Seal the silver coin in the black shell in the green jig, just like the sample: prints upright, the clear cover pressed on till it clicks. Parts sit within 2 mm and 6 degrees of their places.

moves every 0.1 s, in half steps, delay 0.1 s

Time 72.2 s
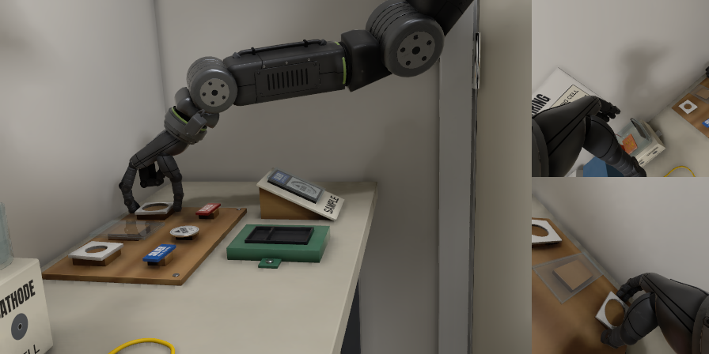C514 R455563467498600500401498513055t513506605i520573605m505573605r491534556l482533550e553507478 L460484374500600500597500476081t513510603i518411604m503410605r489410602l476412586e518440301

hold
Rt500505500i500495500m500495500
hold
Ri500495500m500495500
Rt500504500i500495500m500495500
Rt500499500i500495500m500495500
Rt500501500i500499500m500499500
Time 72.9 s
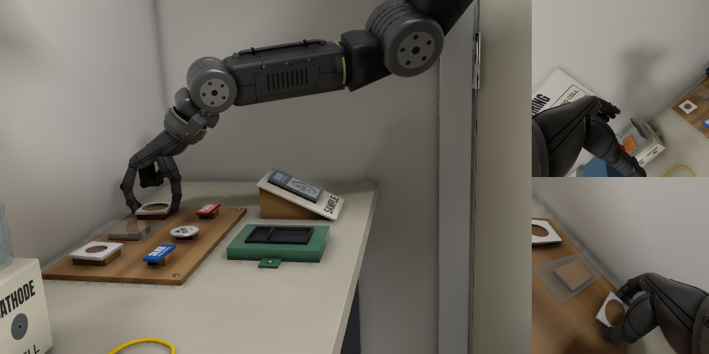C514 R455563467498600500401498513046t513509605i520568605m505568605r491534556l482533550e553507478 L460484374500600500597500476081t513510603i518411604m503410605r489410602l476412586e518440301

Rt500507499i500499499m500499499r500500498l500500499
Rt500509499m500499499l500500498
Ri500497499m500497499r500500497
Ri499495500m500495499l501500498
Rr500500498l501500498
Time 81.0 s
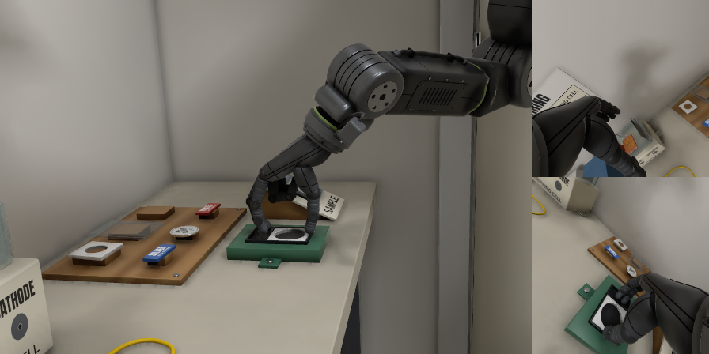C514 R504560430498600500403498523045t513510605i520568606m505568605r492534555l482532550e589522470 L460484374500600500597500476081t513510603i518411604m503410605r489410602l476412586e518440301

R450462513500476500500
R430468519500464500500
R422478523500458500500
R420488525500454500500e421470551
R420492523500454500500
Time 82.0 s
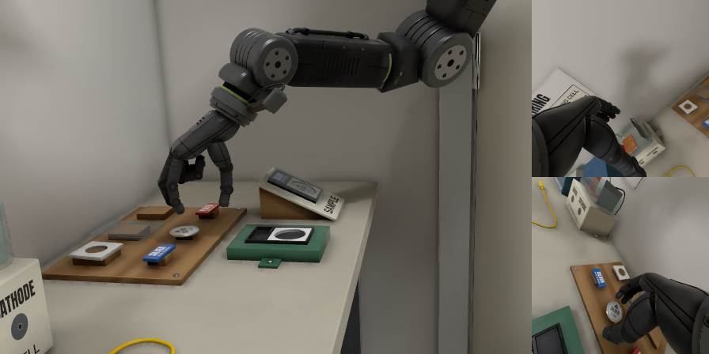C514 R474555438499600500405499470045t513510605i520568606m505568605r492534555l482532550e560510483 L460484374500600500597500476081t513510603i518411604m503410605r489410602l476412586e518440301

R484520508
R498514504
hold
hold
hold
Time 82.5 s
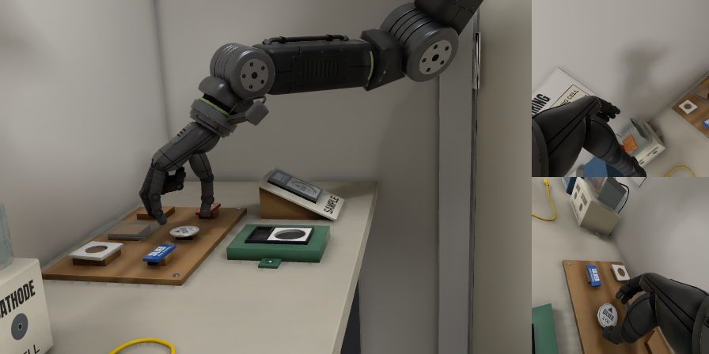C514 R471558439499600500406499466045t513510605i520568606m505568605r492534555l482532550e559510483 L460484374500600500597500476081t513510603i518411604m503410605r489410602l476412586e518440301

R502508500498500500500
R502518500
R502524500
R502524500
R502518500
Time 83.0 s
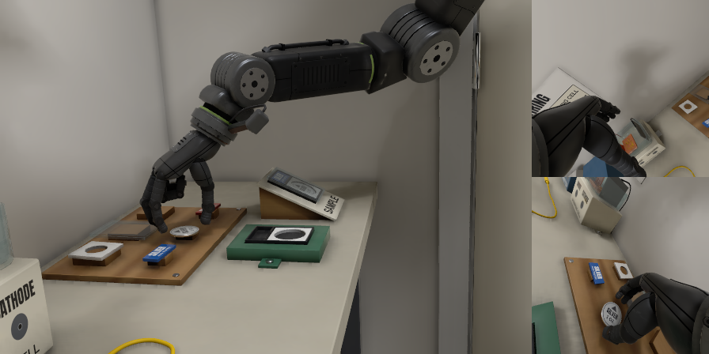C514 R470561439499600499406499466045t513510605i520568606m505568605r492534555l482532550e559510482 L460484374500600500597500476081t513510603i518411604m503410605r489410602l476412586e518440301

R502512502
R502506502
hold
hold
hold
Rt500504500i500497500m500497500
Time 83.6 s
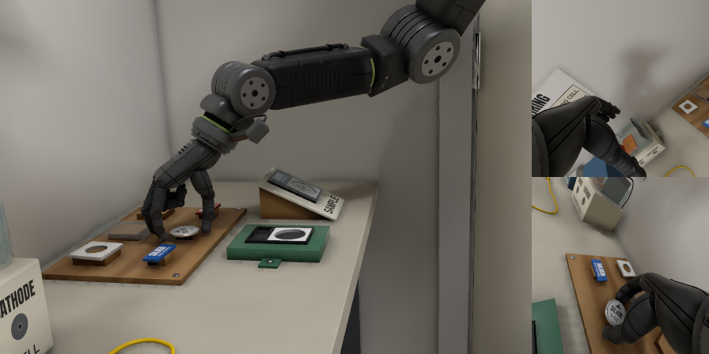C514 R470563439499600499406498466045t513510605i520568606m505568605r492534555l482532550e559510481 L460484374500600500597500476081t513510603i518411604m503410605r489410602l476412586e518440301

Rt500506500i500495500m500495500
Rm500495500
Rt500505500i500494500m500495500
Rt500505500i500494500m500494500
Rt500500499i500499500m500499500
Rt500505499i500498499m500498499r500500499
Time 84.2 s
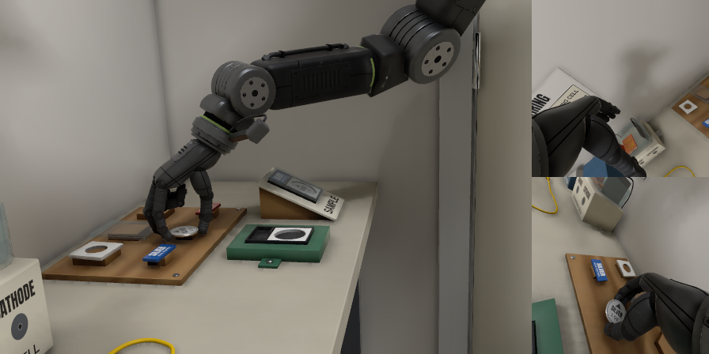C514 R470563439499600499406498466034t513515605i520562606m505562606r492534555l482532550e559510481 L460484374500600500597500476081t513510603i518411604m503410605r489410602l476412586e518440301

Rr500500498l501501498
Rt500507499i500497499m500497499
Rr500500497
Rl500500498
hold
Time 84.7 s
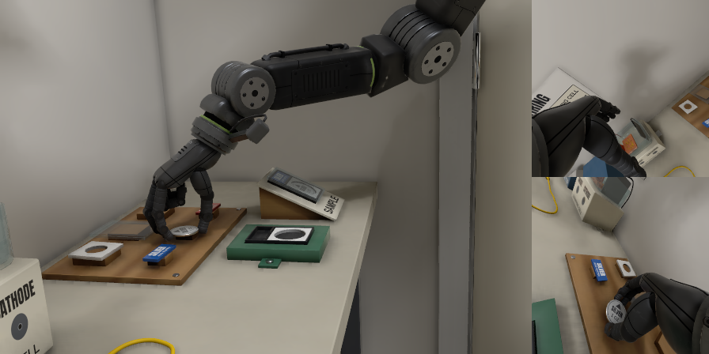C514 R470563439499600499406498466034t513515604i520562605m505562605r492534553l483533548e559510481 L460484374500600500597500476081t513510603i518411604m503410605r489410602l476412586e518440301

hold
R502490500
R504480500
R512466500500504500500
R526458496500510500500
R548460491500522500500t501505500r500501499
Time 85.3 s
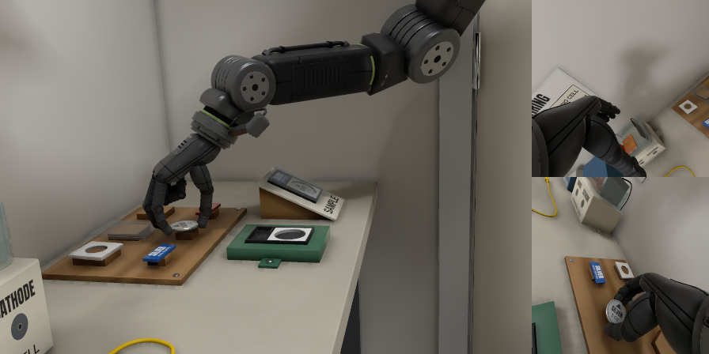C514 R471561438499600499406498466034t513515604i520562605m505562605r492534552l482533546e559510482 L460484374500600500597500476081t513510603i518411604m503410605r489410602l476412586e518440301

R566468483500532500500
R576480481500540500500
R578488481500544500500
R578496481500544500500
R578500481500544500500
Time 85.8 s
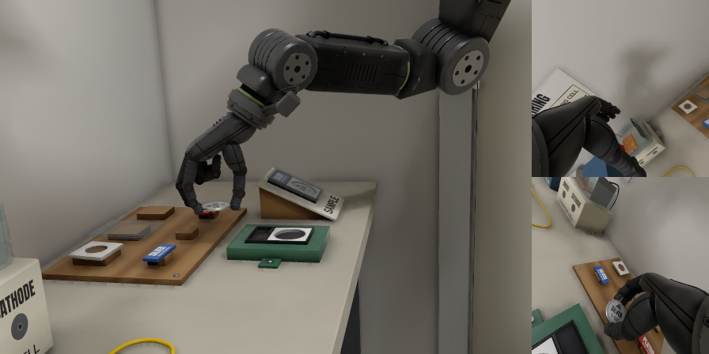C514 R484554435498600500401498489034t513515605i520562605m505562605r492534551l482533546e571516480 L460484374500600500597500476081t513510603i518411604m503410605r489410602l476412586e518440301

R582504481500542500500e562522463
R582506481500540500500
R574512483500530500500
R558520487500520498500
R536524492
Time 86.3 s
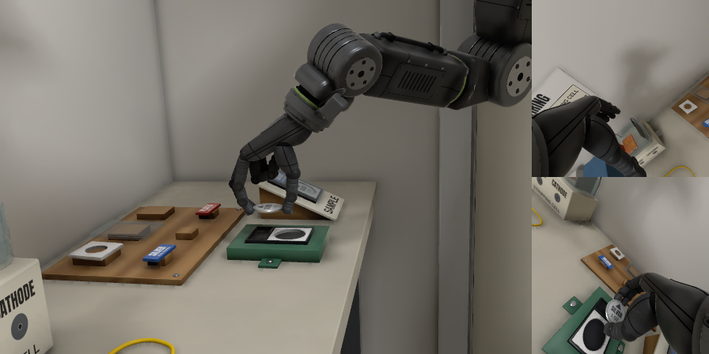C514 R502556431498600500402498520034t513515605i520562605m505562605r492534551l482533546e587521471 L460484374500600500597500476081t513510603i518411604m503410605r489410602l476412586e518440301

R518522496
hold
R504506500
hold
hold
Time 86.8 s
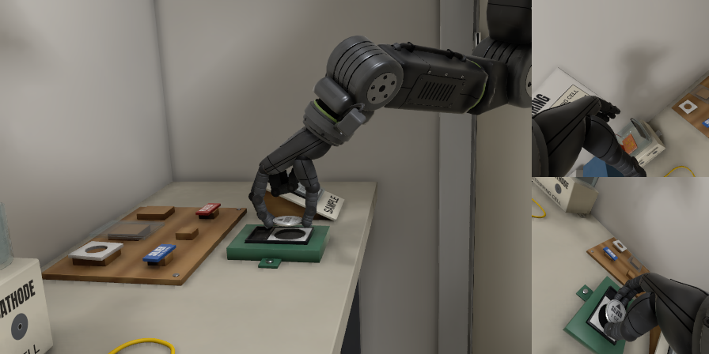C514 R505559430499600500403499523034t513515605i520562605m505562605r492534551l482533546e589522471 L460484374500600500597500476081t513510603i518411604m503410605r489410602l476412586e518440301

hold
R504502500502504500500
R504506498504506500500
R504508498
R504508500
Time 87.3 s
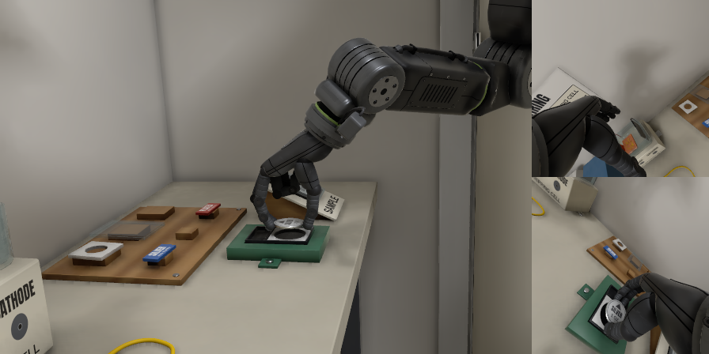C514 R505560429499600501403499525034t513515605i520562605m505562605r492534551l482533546e589522469 L460484374500600500597500476081t513510603i518411604m503410605r489410602l476412586e518440301

R504508502
hold
R502502502
hold
hold
hold
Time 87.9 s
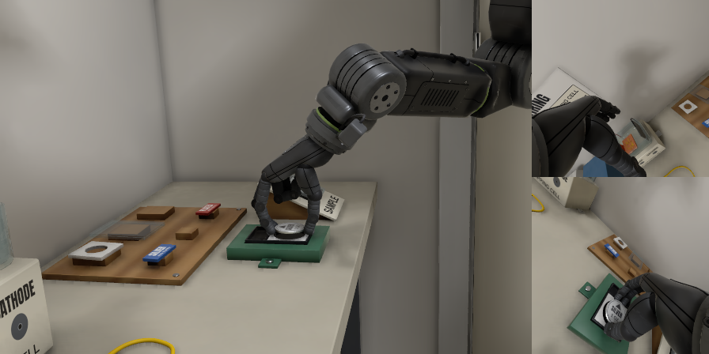C514 R505561430499600502403499525034t513515605i520562605m505562605r492534551l482533546e589522469 L460484374500600500597500476081t513510603i518411604m503410605r489410602l476412586e518440301

hold
hold
hold
R502500502
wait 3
Rt500504499i499498500m500498499
Rt500501500i500499500m500499500
Rt500499500i500501500m500501500
Rt500499500i500501500m500502500
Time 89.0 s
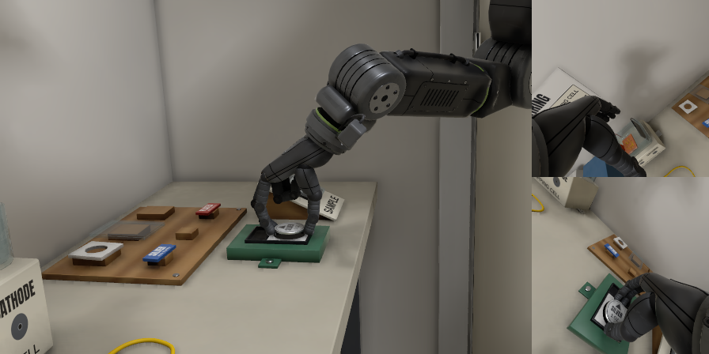C514 R505561430499600502403499525035t513514605i520562605m505562605r492534551l482533546e589522469 L460484374500600500597500476081t513510603i518411604m503410605r489410602l476412586e518440301

Rt500498500i500502500m500502500
Rt500497500i500503500m500503500
Rt500495500i500504500m500504500
Rt500495500i500504500
Rt500497500
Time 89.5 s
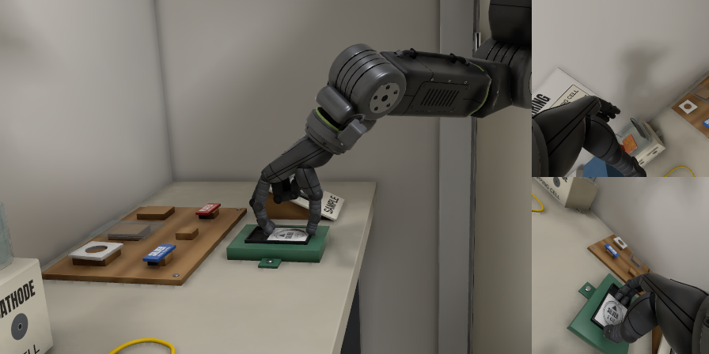C514 R505561430499600502403499525044t513510605i520566605m505567605r492534551l482533546e589522469 L460484374500600500597500476081t513510603i518411604m503410605r489410602l476412586e518440301

Rt500499500
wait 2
R502488502t500506500i500495500m500495500r500499505l500500504
R498476500
R478462496i500495500m500495500
R454458487500502500500t500505500i500496500m500496500l500500501
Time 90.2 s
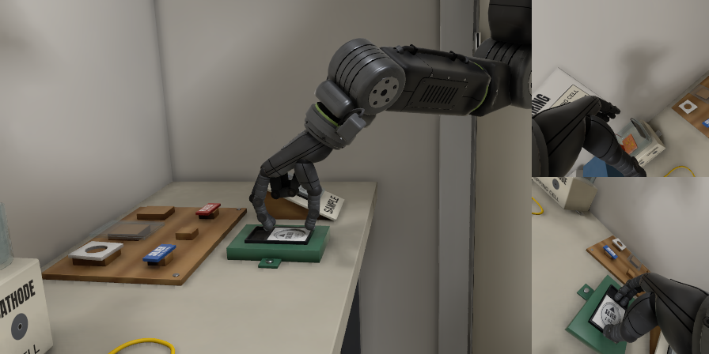C514 R504558429499600502403499525036t513514605i520563605m505563605r492533556l482533550e588522469 L460484374500600500597500476081t513510603i518411604m503410605r489410602l476412586e518440301

R420464479500504500500t500504500i500498500
R398474475500504500500t501518496i499491499m500491498r500500498l500500498e403482457
R384484470498504502500t500502500i500499500m500499500r500501500l501500500e391474457
R382488470498504502500m500501500e382462472
R392494473498504502500t499493501r500500501l500500501e384452486
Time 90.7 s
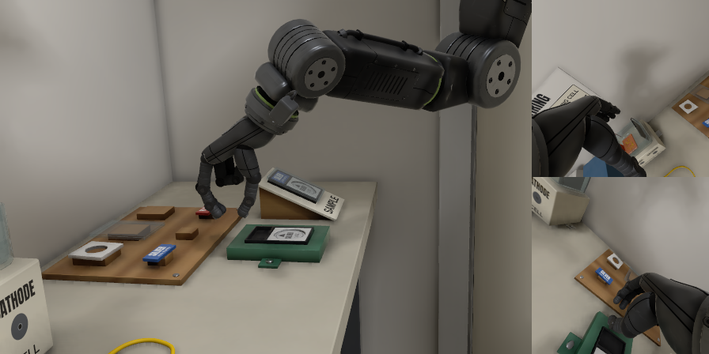C514 R483553424499600501404499528023t513522604i520558605m505558605r492534555l483533550e568518460 L460484374500600500597500476081t513510603i518411604m503410605r489410602l476412586e518440301

R406498477498504502500i500502500e390446495
R424508483e412450497
R444516487e432458495
R466520494498502502500e456470497
R486518498e476482502
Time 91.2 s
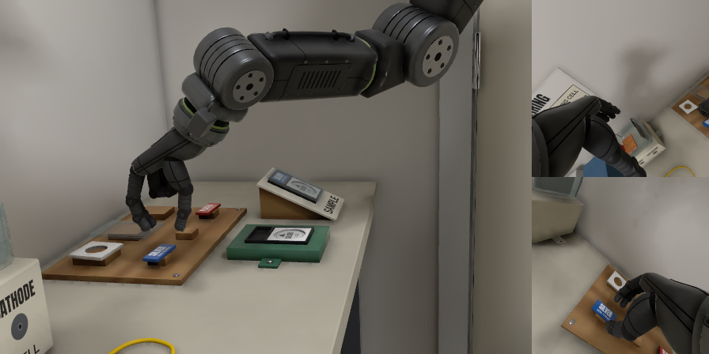C514 R466556419499600501405499530029t513519604i520560605m505560605r492534556l482533550e550508459 L460484374500600500597500476081t513510603i518411604m503410605r489410602l476412586e518440301

R498512502e490492504
R502506504500500502500
hold
hold
hold
R502508500
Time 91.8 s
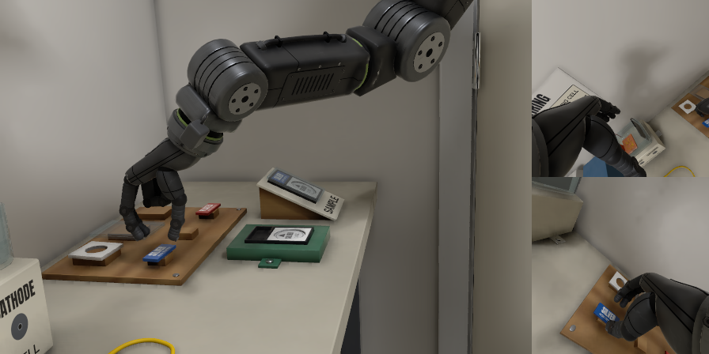C514 R466557420498600501405498531029t513518604i520560605m505560605r492534556l482533550e549507460 L460484374500600500597500476081t513510603i518411604m503410605r489410602l476412586e518440301

R502516500e492494500
R504524500500498500500e490492502
R502524502e488490504
R502520502e490492504
R502512502e490492502
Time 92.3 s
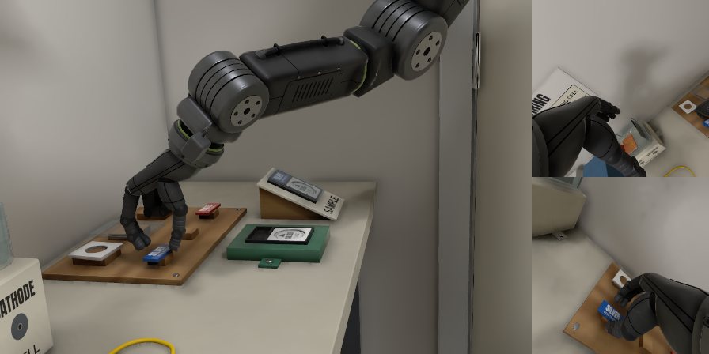C514 R466561420498600501405498530029t513518604i520560605m505560605r492534556l482533550e548506460 L460484374500600500597500476081t513510603i518411604m503410605r489410602l476412586e518440301

Re492494502
hold
hold
hold
Rt500505500i500496500m500495500
hold
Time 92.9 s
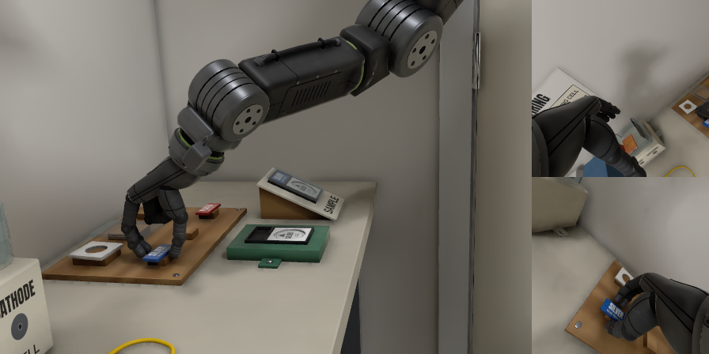C514 R466563420498600501405498530029t513519604i520560605m505560605r492534556l482533550e547505461 L460484374500600500597500476081t513510603i518411604m503410605r489410602l476412586e518440301

Rt500505500i500496500
Rt500502500i500496500m500495500
Rt500499500i500496500m500495500
Ri500496500m500498500
R502500500i500495500m500501500
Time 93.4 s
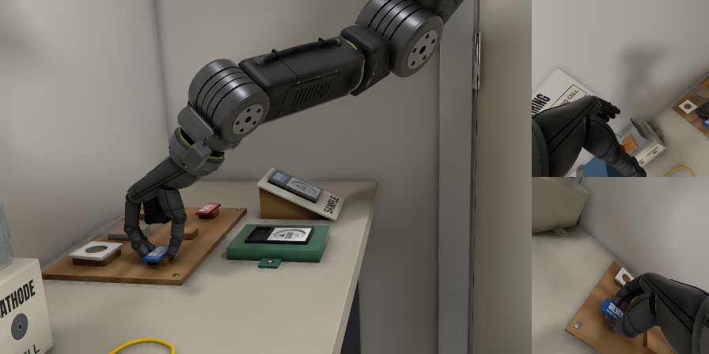C514 R466563420498600501405498530020t513522605i520554605m505554606r492534556l482533550e547505461 L460484374500600500597500476081t513510603i518411604m503410605r489410602l476412586e518440301

Ri500495500
R504500500t500504499i500499499m500497499r500500499
Rt501508499i499498499m500495499r500500498l500500498
Rt501507499r500500497
Ri499497499l501500498
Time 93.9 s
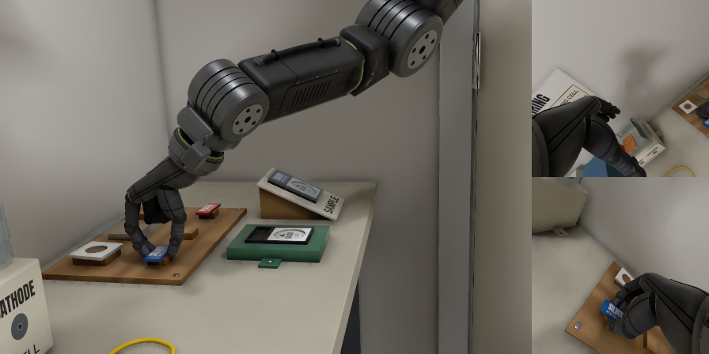C514 R465563420498600501405498530018t513522604i520553605m505554605r492534555l482533550e547505461 L460484374500600500597500476081t513510603i518411604m503410605r489410602l476412586e518440301

Rt500504499r500500498l501500498
Rr500500498
Rr500500498l500500498
hold
R504496502
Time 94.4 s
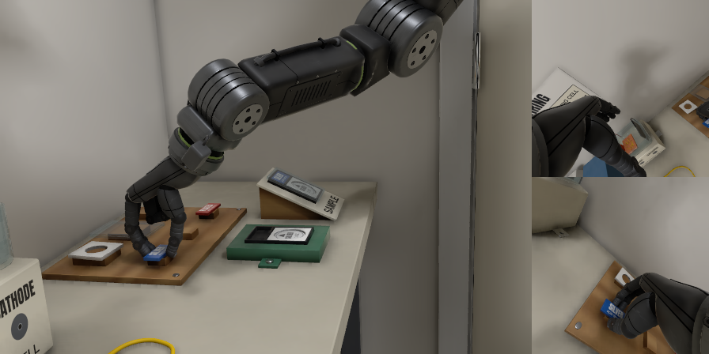C514 R465563419498600501405498530017t512523604i520552605m506553606r492534551l482533546e547505461 L460484374500600500597500476081t513510603i518411604m503410605r489410602l476412586e518440301

R504490502r499501499l500501499e492494506
R510482504e492494520
R522474510e498498536
R544474519498496500500t501505499i500497499m500497498r500501499e515508550
R564482529500494500500e533518562
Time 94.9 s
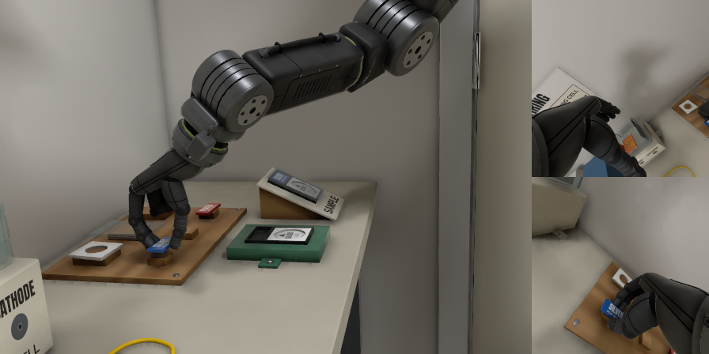C514 R468559421498600501404498529017t512523604i520552605m506552605r491534550l482534545e547506466 L460484374500600500597500476081t513510603i518411604m503410605r489410602l476412586e518440301

R576492533500492498500
R580500535500492498500
R574500531500492498500
R562502527e549518539
R548502521500496500500
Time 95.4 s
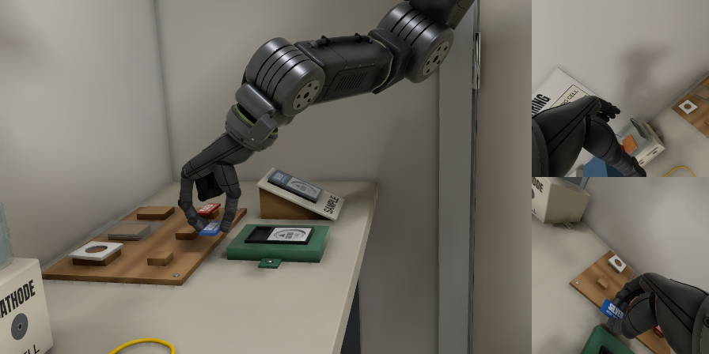C514 R484558427498600501403498524016t513523604i520552605m506552605r492535550l482534545e557510479 L460484374500600500597500476081t513510603i518411604m503410605r489410602l476412586e518440301

R534502514
R522500510
hold
hold
hold
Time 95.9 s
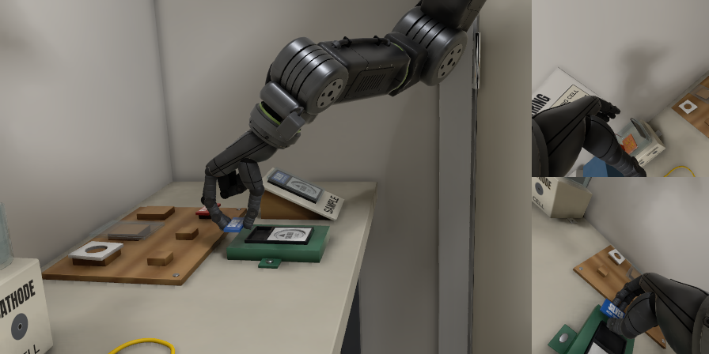C514 R488559429498600501403498523016t513523604i520552605m506552605r492535550l482534545e562511482 L460484374500600500597500476081t513510603i518411604m503410605r489410602l476412586e518440301

hold
Re518514480
R502498500e539528461
Re553538445
Re555536435
Re547528441
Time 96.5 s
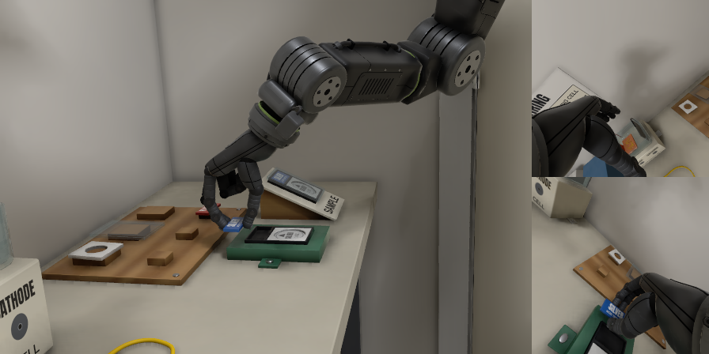C514 R488558429498600500403498523016t513523604i520552605m506552605r492535550l482534545e567515477 L460484374500600500597500476081t513510603i518411604m503410605r489410602l476412586e518440301

hold
hold
R502500504
Rt500506499i500498500m499497500
hold
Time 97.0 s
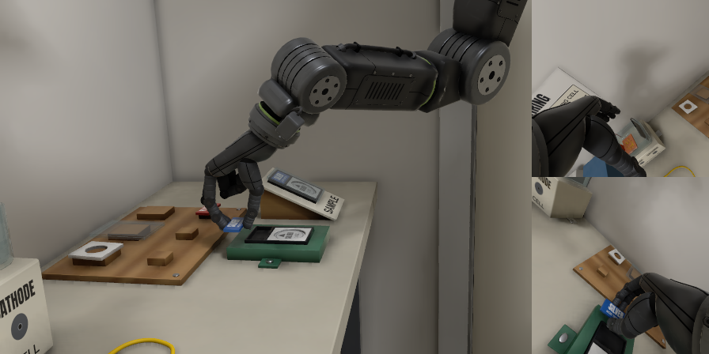C514 R488559429498600501403498523017t513523604i520552605m506552605r492535550l482534545e573519470 L460484374500600500597500476081t513510603i518411604m503410605r489410602l476412586e518440301

hold
R506498502
R510498504500502500500
R516500508
R522502510500504498500
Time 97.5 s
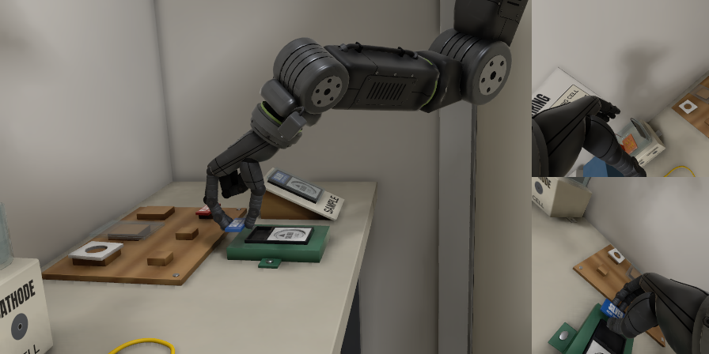C514 R489559429498600501403498524017t513523604i520552605m505552606r492535550l482534545e573519470 L460484374500600500597500476081t513510603i518411604m503410605r489410602l476412586e518440301

R526504512500504498500
R528504512500504498500
R524504512
R520506510
R516508508
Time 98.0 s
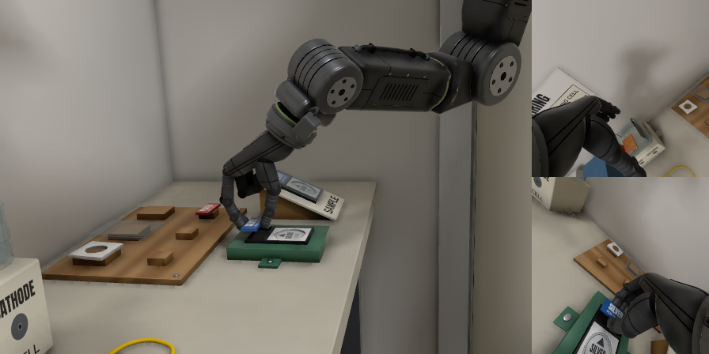C514 R494559432499600501403499526017t513523604i520552605m505552606r492535550l482534545e577520471 L460484374500600500597500476081t513510603i518411604m503410605r489410602l476412586e518440301

R512510504
R508508502
R504506502
hold
hold
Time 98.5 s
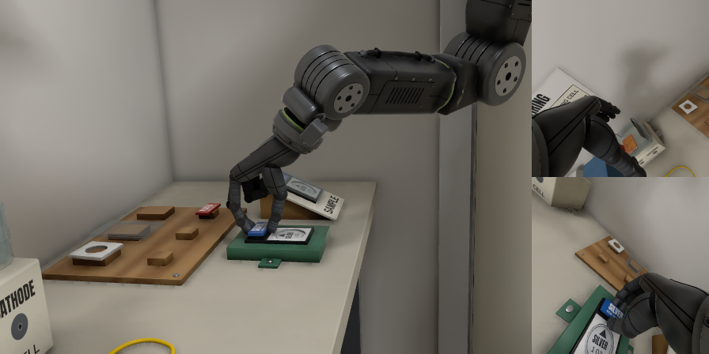C514 R495561432499600501403499526016t513523604i520552605m505552606r492535550l482534545e579520472 L460484374500600500597500476081t513510603i518411604m503410605r489410602l476412586e518440301

Rt499506498m500496498
hold
R500502502
hold
hold
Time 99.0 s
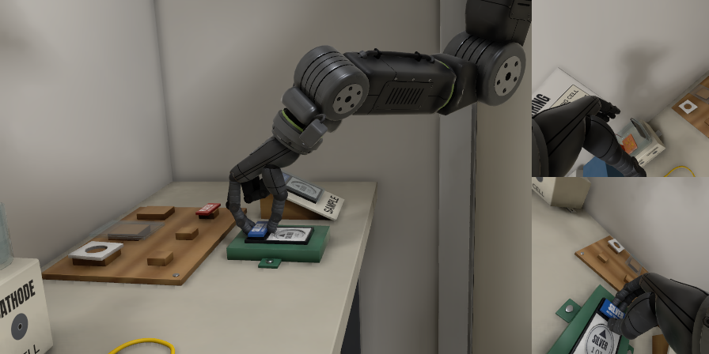C514 R495562432499600501403499526016t512522604i520552605m505551605r492535550l482534545e579520472 L460484374500600500597500476081t513510603i518411604m503410605r489410602l476412586e518440301

hold
Rt500503500i500499500m500499500
Rt500500501i500501500m500499500
Rt500499500m500501500
Rt500499500i500502500m500502500
Rt500498499i500503500m500503500
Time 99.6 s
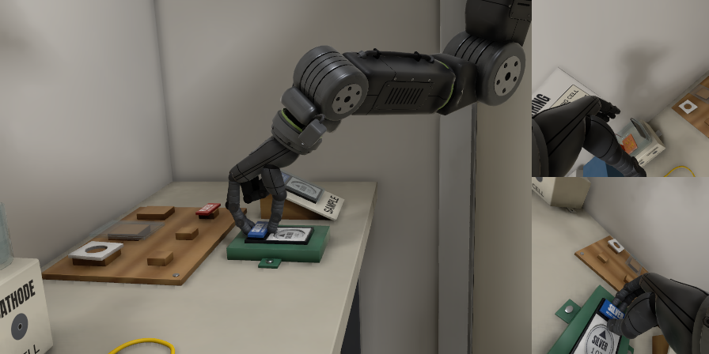C514 R495562432499600501403499526018t512521605i520552605m505551605r492535550l482534545e579520472 L460484374500600500597500476081t513510603i518411604m503410605r489410602l476412586e518440301

Rt500497499i500503500m500504500
Rm500504501
Rt500499500i500504500m500504500r500500502l500500501
Rt501502501r500500503l500499503
Rm500502500
